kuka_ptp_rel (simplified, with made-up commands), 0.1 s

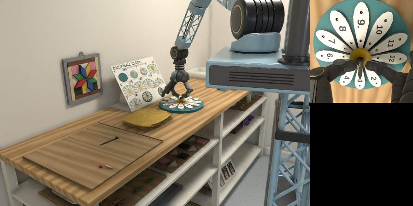R joints 62 66 14 87 -27 33 -18, 499 -574 58, -3 1 -100, 97 -26 -3, 17, tips 0 -22 158, 30 115 164, 0 19 160, -30 119 162. Torso joints 743. Base. Camera 4 1023 583, 37 -87 -32, -93 -38 -3

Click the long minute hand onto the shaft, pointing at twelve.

PTP_REL {A1 -0.05, A2 -1.17, A3 0.12, A4 0.94, A5 0.23, A6 0.23, A7 0.11}
SET_ring({ring_x 0.0, ring_y 1.4, ring_z -1.3})
